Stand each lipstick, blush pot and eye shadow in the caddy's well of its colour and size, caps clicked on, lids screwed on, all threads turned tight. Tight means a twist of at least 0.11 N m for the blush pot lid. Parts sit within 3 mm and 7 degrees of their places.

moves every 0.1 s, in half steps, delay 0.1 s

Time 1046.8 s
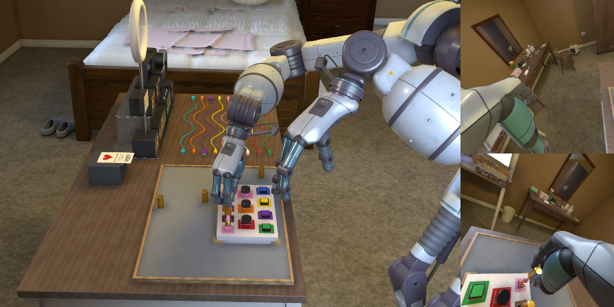C527 R505705578498600497450496414008t522543653i533574654m508571654e556645710 L541631482500600500575500567119t522514652i530370654m506370654e650627448

R501514497
R500512500
hold
hold
R500502500
hold
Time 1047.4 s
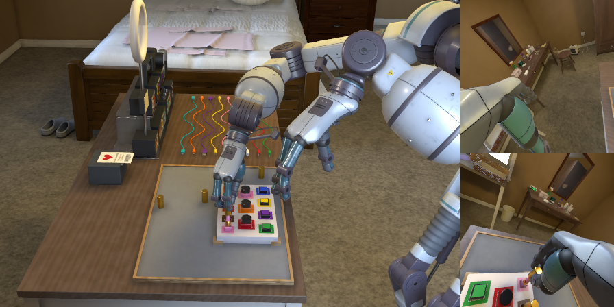C527 R505707578498600497449497414008t522543653i533574654m508571654e557646710 L541631482500600500575500567119t522514652i530370654m506370654e650627448

hold
hold
R499502503496500502500
R500508504495500503500
R500518504
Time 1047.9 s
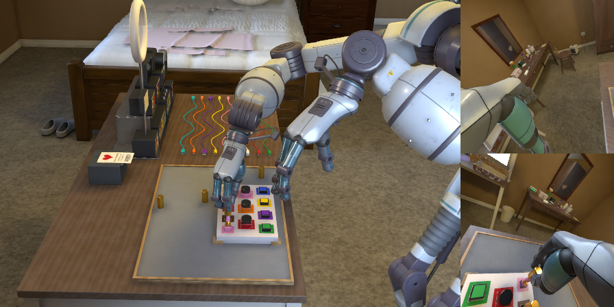C527 R505708578497600496449495414008t522543653i533574654m508571654e557646710 L541631482500600500575500567119t522514652i530370654m506370654e650627448

R501522502
R500524500
R500522500
R500518500
R500514500
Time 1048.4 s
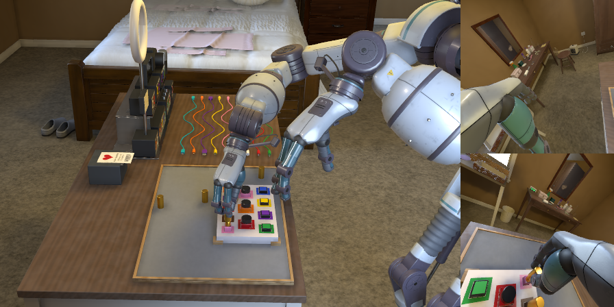C527 R505714579497600495449494414008t522543653i533574654m508571654e558649711 L541631482500600500575500567119t522514652i530370654m506370654e650627448

R500516500
R500518500
R500520500
R500518500i498488495m500490495
R500520500
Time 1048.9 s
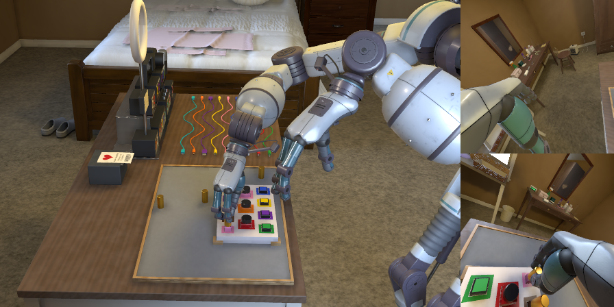C527 R505718578497600495449494414008t522543652i533574654m508571654e559651710 L541631482500600500575500567119t522514652i530370654m506370654e650627448

R500526500
R500530500
R501532502i498490497
Re499502498
R501526502
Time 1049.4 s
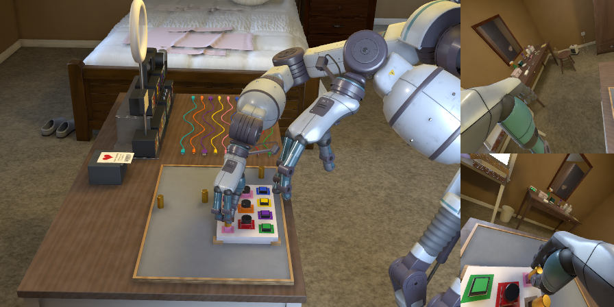C527 R505719578496600494449493414008t522543652i534573654m509570653e559652710 L541631482500600500575500567119t522514652i530370654m506370654e650627448

R500516500
R501508502
R501506502
R500504500
R500504500
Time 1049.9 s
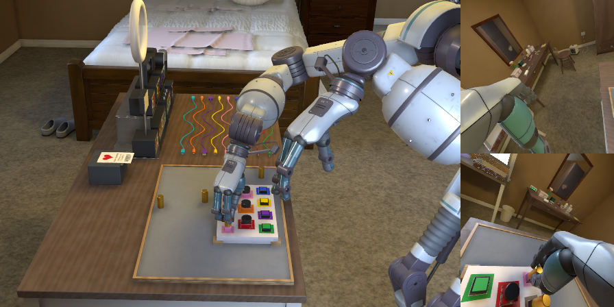C527 R505719579497600495449494414008t522543652i534574654m509570653e559651710 L541631482500600500575500567119t522514652i530370654m506370654e650628448

R500504500
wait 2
R500502500t501511497i499494498m500495498
Rt500501500i500499500m500499500
Rt500499500i500501500m500501500
hold
Rt500500499i500501500m500501500
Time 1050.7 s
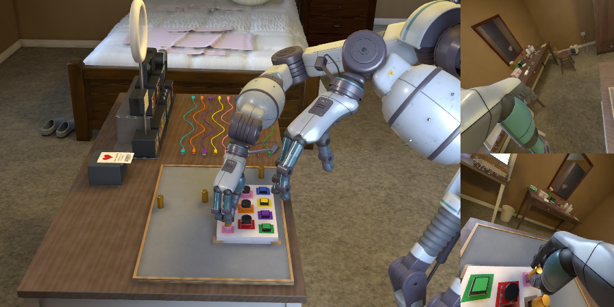C527 R505719579497600495449494414011t522541653i534575654m509571653e559651710 L541631482500600500575500567119t522514652i530370654m506370654e650627448

Ri500501500m500502500
Rt500496500i500505500m500506500
R500498500t500491501i500510500m500513501
R500486500t500490501i499509500m500513501
R496472502t500494500i499504500m500507501
R485458511t500499500m500501500
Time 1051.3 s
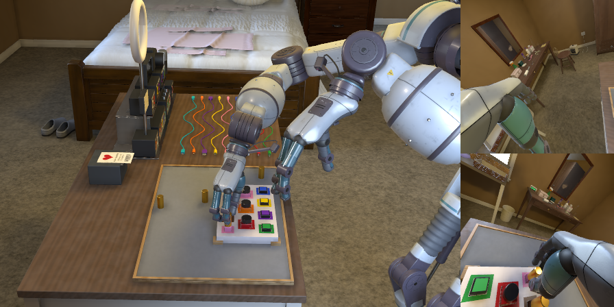C527 R505717579497600495449494414032t522532653i534585654m509584654e559651710 L541631482500600500575500567119t522514652i530370654m506370654e650627448

R470452521i500499500
R450466535502500499500m500499500
R435490546
R424500554504500498500e496482506
R420500555e495482503
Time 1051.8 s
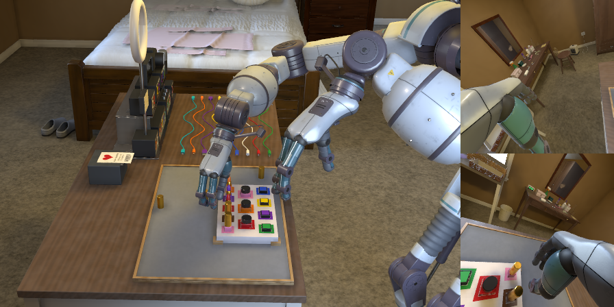C527 R493710587498600496449495414031t522533653i533584654m509584654e558646713 L541631482500600500575500567119t522514652i530370654m506370654e650627448

R420498555502500499500
R420500555502500499500
R420500555504500498500
R420500555
R420500555
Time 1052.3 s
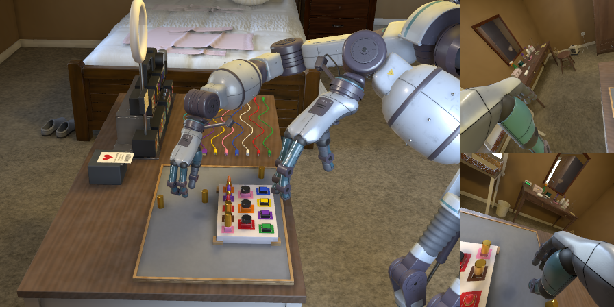C527 R472709602499600498450498414031t522533653i533584654m509584654e557643712 L541631482500600500575500567119t522514652i530370654m506370654e650628448

R424504554503502501500e486494480
R432516548
R442528541503500501500
R460540528
R476540516
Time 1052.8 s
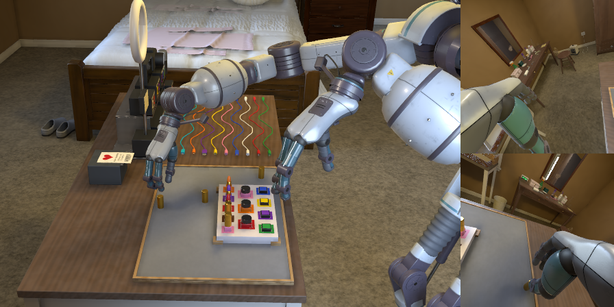C527 R453714615500600500449500414031t522533653i533584654m509584654e554645705 L541631482500600500575500567119t522514652i530370654m506370654e650628448

R490534507
R496522502
R500510500
hold
R500502500
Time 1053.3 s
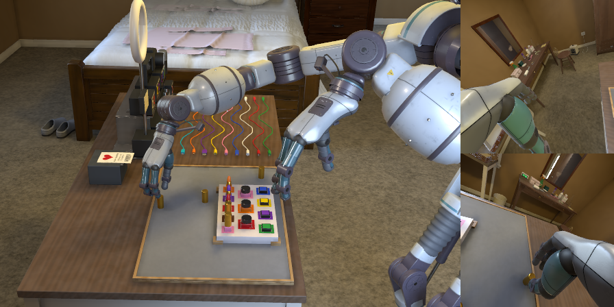C527 R452720616499600500449500414031t522533653i533584654m509584654e554647703 L541631482500600500575500567119t522514652i530370654m506370654e650628448

hold
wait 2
R501510502
R500522504
R499530503
R500530500502500499500t500501500i500499500m500499500
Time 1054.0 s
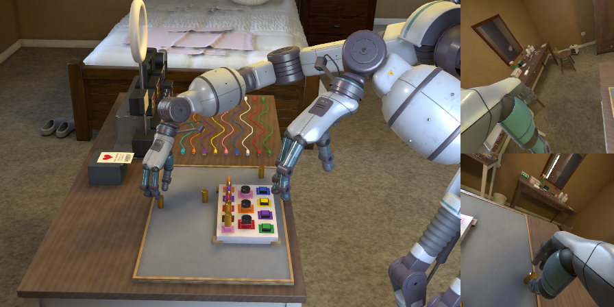C527 R452722616499600500449500414031t522533653i533584654m509584654e554648703 L541631482500600500575500567119t522514652i530370654m506370654e650628448

R499524498t500504500i500496500m500495500
R500514500
R500506500t499504500i500496500m500495500
Rt499504500i500496500m500495500
R500502500t500504500i500496500m500495500
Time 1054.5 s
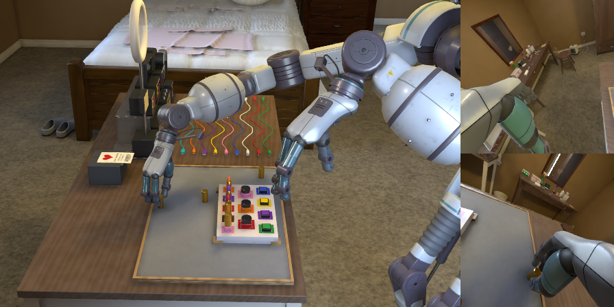C527 R452727616500600501449501414023t522536653i533580654m509579654e554651701 L541631482500600500575500567119t522514652i530370654m506370654e650628448

Rt500504500i500496500m500495500
Rt500504500i500496500m500495500
R502498499t500504500i500496500m500495500
R502486499t500499500i500501500m500495500e498488505
R502470499t500505498i500498499m500498499e498480510
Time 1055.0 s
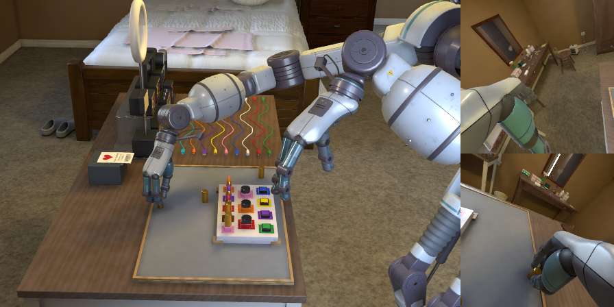C527 R452727616500600501449501414013t521540654i534575655m509572655e554651701 L541631482500600500575500567119t522514652i530370654m506370654e650628448

R505444497498502501500t501515495i499494498m499495497e499472521
R519430498500506500500t502519494i499492497m499494496
R543418493500512500500
R567418486497518499500t502517495i498490497m500493497
R588440485497524499500t502519493i498489496m500492496
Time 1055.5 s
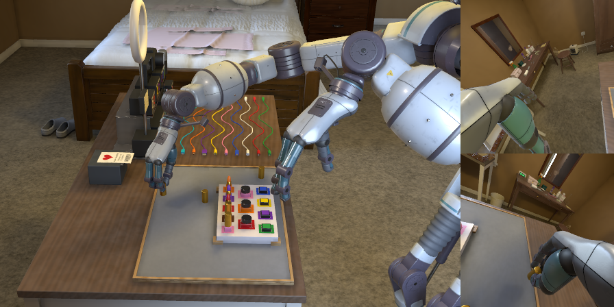C527 R456713615499600501445500416008t522544652i534575654m508570654e555643709 L540631482500600500575500567119t522514652i530370654m506370654e650628448

R600464482498528501500t502521492i498488496m500491495
R603486480498528501500m499491496
R603496480497528499500e529492544
R603502480497528499500t502520493e525498535
R601502479498528501500e521504526
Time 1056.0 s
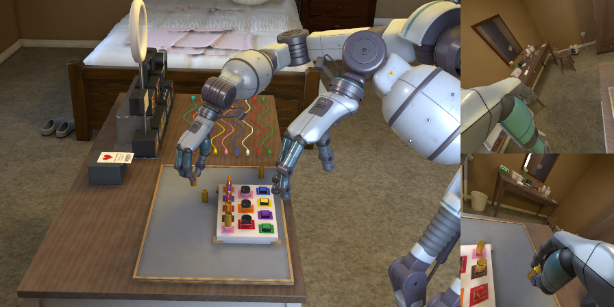C527 R482703611497600499427498432007t522544652i534575654m508570654e564638725 L541631482500600500575500567119t522514652i530370654m506370654e650628448

R592504483498526501500
R576500484497522499500
R555510490499516498500
R532516494501510497500
R514518496
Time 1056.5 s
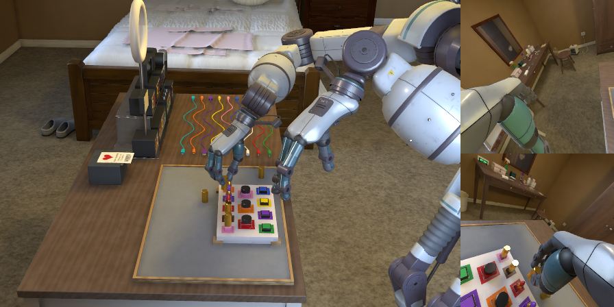C527 R504704606496600498414495449007t522544652i534575654m508569653e568640729 L541631482500600500575500567119t522514652i530370654m506370654e650627448

R504516498
R500512500
hold
hold
R500500500
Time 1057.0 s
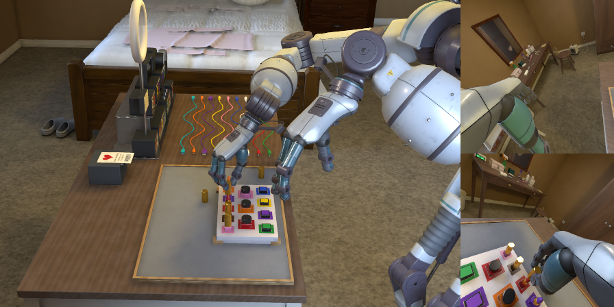C527 R505707606497600498413497451007t522544652i534575654m508569653e568642729 L541631482500600500575500567119t522514652i530370654m506370654e650627448

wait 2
R502502504500500504500t501520493i497487495m500493496
R505506506
R504516505500500504500
R501522502
R500526500
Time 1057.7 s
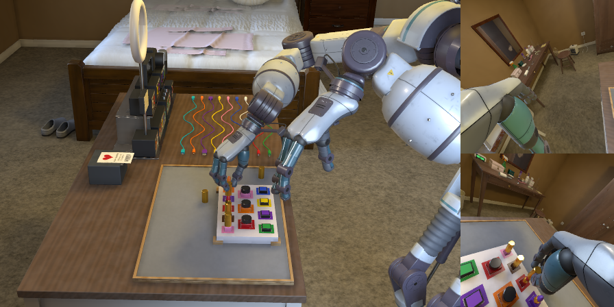C527 R506710607494600498413494451007t521544652i534575654m508570653e569643730 L541631482500600500575500567119t522514652i530370654m506370654e650627448

R498522501
R500518500
R500514500
R500516500e496500497
R500524500
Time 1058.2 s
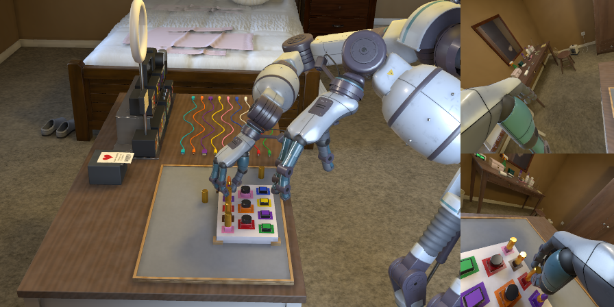C527 R506714607494600498413494451007t521544652i534574654m508570653e570645729 L541631482500600500575500567119t522514652i530370654m506370654e650627448

R501530502
R497520499
R500518500
R503524501
R501528502
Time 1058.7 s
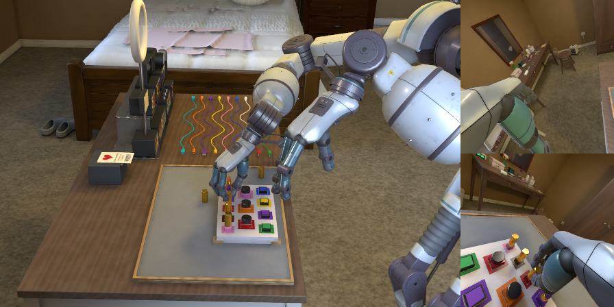C527 R506718607493600498413493451007t520544652i534574654m508570653e569646729 L541631482500600500575500567119t522514652i530370654m506370654e649628448

R498530501t504521493i498489497m500492497
hold
hold
R502512499
R502504499
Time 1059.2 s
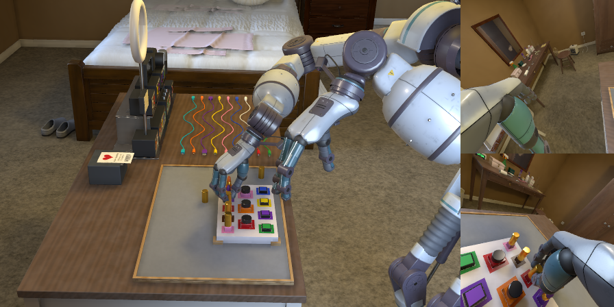C527 R506719607493600498413493451005t520545652i534576655m508567652e570647729 L541631482500600500575500567119t522514652i530370654m506370654e649628448

R500500500
R500498500
hold
hold
R500498500t502514495i498490497m500495498
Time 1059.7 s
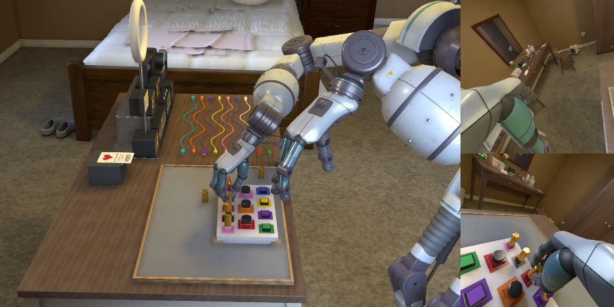C527 R506719607494600498413494451005t521546652i534576655m508567652e570646729 L541631482500600500575500567119t522514652i530370654m506370654e649628448

Rt501505498i499496499m500498499
Rt500499500i500501500m500501500
hold
Ri500501500m500501500
Rt500499500i500501500m500501500
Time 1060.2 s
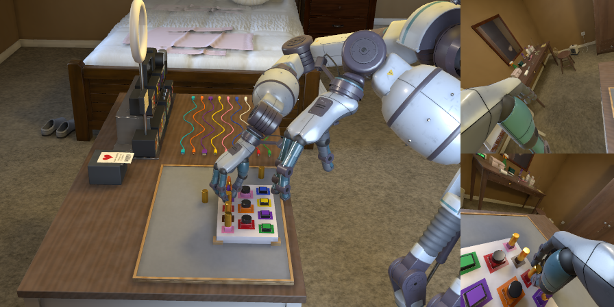C527 R506719607494600498413494451009t521544652i535578655m508569653e570646729 L541631482500600500575500567119t522514652i530370654m506370654e649628448

Rt500497500i499503500m500503500
R498496501t500492500i499506499m500511500
R492486506t500490500i499508499m500516501
R484474514501500497500t500492501i500504500m500511502
R472464529i499500500
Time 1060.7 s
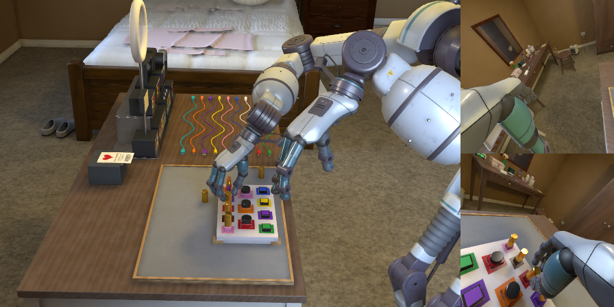C527 R505717608494600498413494451027t521535652i534585654m508581653e570646729 L541631482500600500575500567119t522514652i530370654m506370654e649628448

R458462542500500496500i500498500
R445476552502500495500i500498500e503468516
R441494554502500495500m501500500e503474512
R446510550e503486507
R457522540501502497500
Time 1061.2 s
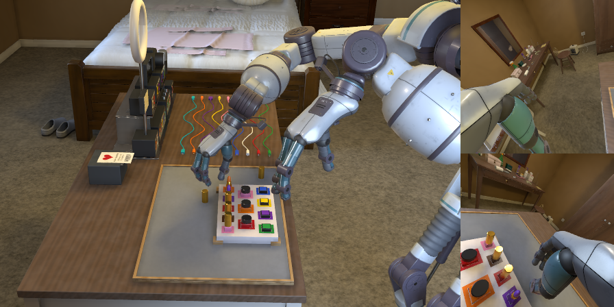C527 R492711620498600500413498451030t521533653i534584655m509583654e570639733 L541631482500600500575500567119t522514652i530370654m506370654e650628448

R471534527501502497500
R481536516
R492532506
R499522503500500500500
R500510500
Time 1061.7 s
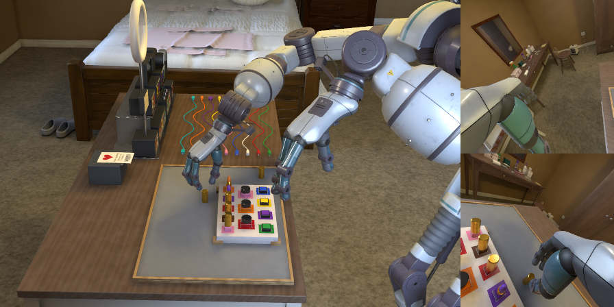C527 R487719625500600500413500451030t521533653i534584655m509583654e571640733 L541631482500600500575500567119t522514652i530370654m506370654e650628448

R500504500
R500502500
hold
hold
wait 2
Re506522499
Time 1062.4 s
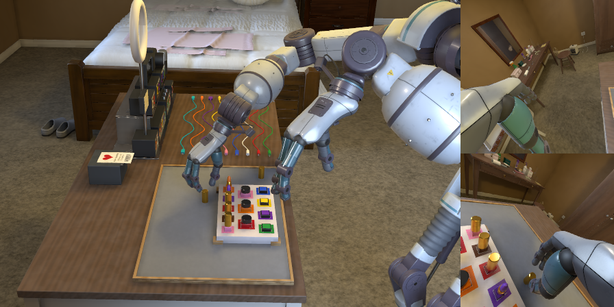C527 R487720625500600500413500451030t521533653i534584655m509583654e571641733 L541631482500600500575500567119t522514652i530370654m506370654e650628448

Re513540499
Re516546497
Re516542497
Re515544495
Re516548492
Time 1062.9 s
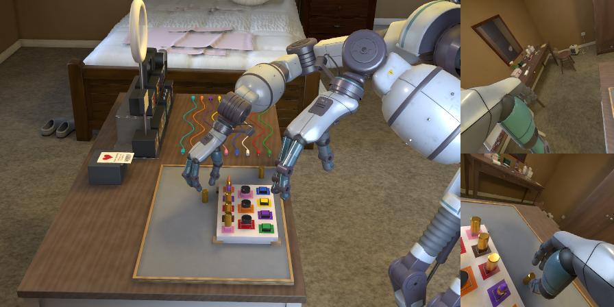C527 R487720625500600500413500451030t521533653i534584655m509583654e574649732 L541631482500600500575500567119t522514652i530370654m506370654e650627448

Re518548492
Re519548489
Re518550487
Re519552484
R502502499e520554482
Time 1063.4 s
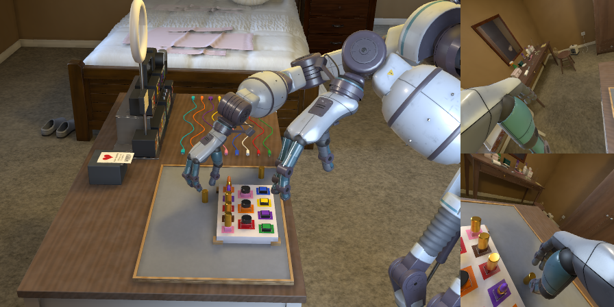C527 R487720625500600500413500451030t521533653i534584655m509583654e579662730 L541631482500600500575500567119t522514652i530370654m506370654e650627448

Re521556479
Re521558475
R500502500e521558470
Re524558467
Re521554466
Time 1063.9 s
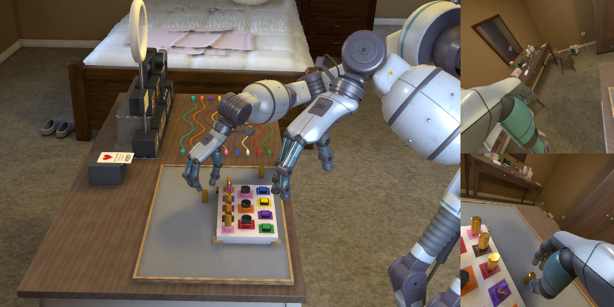C527 R487720625500600500413500451030t521533653i534584655m509583654e584677724 L541631482500600500575500567119t522514652i530370654m506370654e650628448

hold
hold
Re501504497
hold
hold
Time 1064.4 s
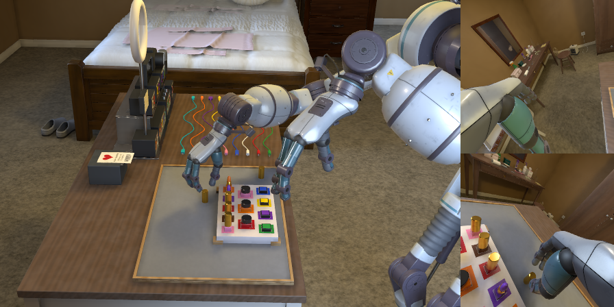C527 R487720625500600500413500451030t521533653i534584655m509583654e587684720 L541631482500600500575500567119t522514652i530370654m506370654e650627448

R500510500
R500522500
R498530501
R498528501t501502500i500498500m500498500
R500524500t501505500i500494500m500495500
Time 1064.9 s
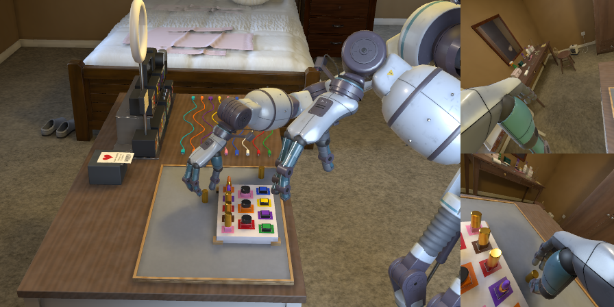C527 R486724625500600500413500451030t521533653i534584655m509583654e588685719 L541631482500600500575500567119t522514652i530370654m506370654e650628448

R502514499
R500506500t500505500i500494500m500495500
Rt500504500i500494500m500495500
R500502500t500504500i500494500m500495500
Rt500504500i500494500m500495500
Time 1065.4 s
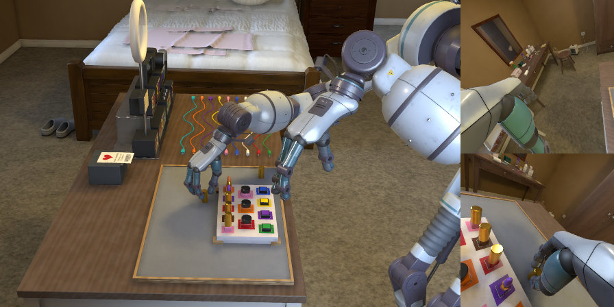C527 R487727625500600500413500451016t522539653i534575655m509576655e589686719 L541631482500600500575500567119t522514652i530370654m506370654e650628448

Rt500499500i500498500m500495500
R500498500m500498500
R505486497t501510497i499494498m499497498
R515470495t502520494i498491497m499494497
R530446493501500502500t502520494i498491497m499494497
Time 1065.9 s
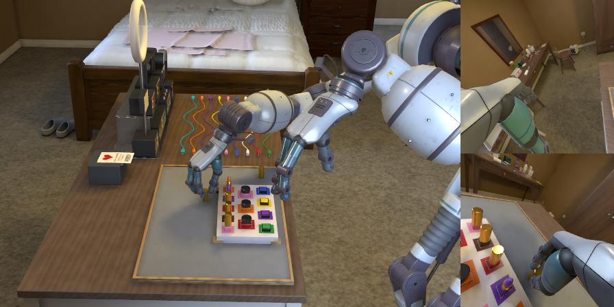C527 R487725625500600500413500451011t522540653i534572655m509572654e589686719 L541631482500600500575500567119t522514652i530370654m506370654e650628448

R544430490499498503500i498491497m500493497
R555418485i498490496m500492496
R559422484498500501500t502520494i498489496m499491496
R553442486t502522492i498488495m499490495
R543470489498500501500t502524491
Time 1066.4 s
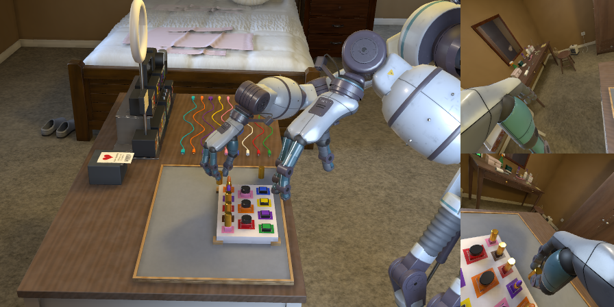C527 R500707621497600499413497451009t521542653i534571655m509572654e590682724 L541631482500600500575500567119t522514652i530370654m506370654e650628448

R529494491t503523492i497488495
R517508494500500500500m499489495
R508514498
R502514499
R498510501
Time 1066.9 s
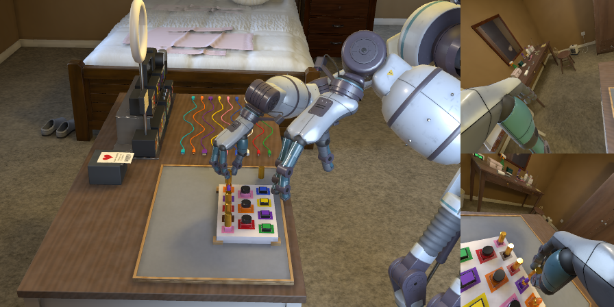C527 R506706620496600499413496451008t521543653i534571654m508572654e592683726 L541631482500600500575500567119t522514652i530370654m506370654e650628448

hold
R500502500
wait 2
R503504501
R503510501498500501500
R501518502
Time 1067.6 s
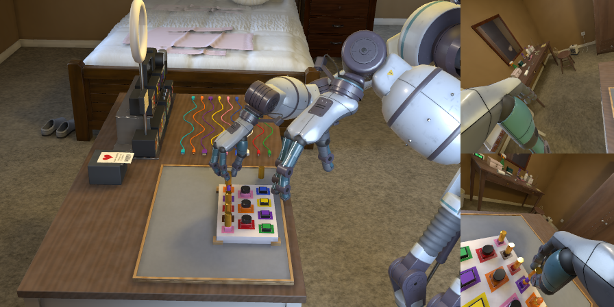C527 R506708620497600499413496451008t521543653i534571654m508572654e593683726 L541631482500600500575500567119t522514652i530370654m506370654e650628448

R501524502
R500524500
R500520500
R500516500
R500516500
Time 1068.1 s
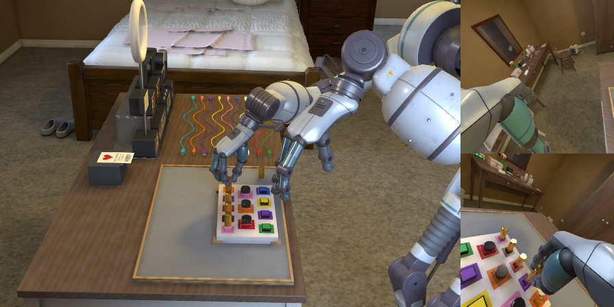C527 R506713620496600498413496451008t521543653i534571654m508572654e595685726 L541631482500600500575500567119t522514652i530370654m506370654e650628448

R500518500
R500518500
R500518500
R500518500
R501520502
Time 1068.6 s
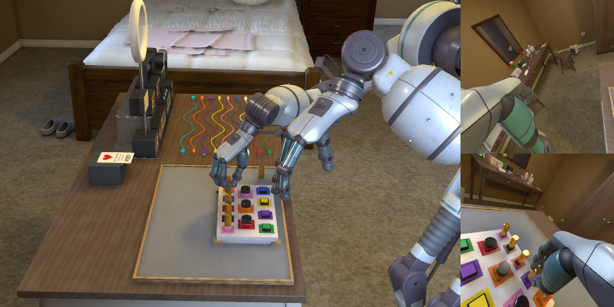C527 R506717620496600498413496451008t521543653i534571654m508572654e596686726 L541631482500600500575500567119t522514652i530370654m506370654e650628448

R501526502
R498530501
R498532501
hold
hold
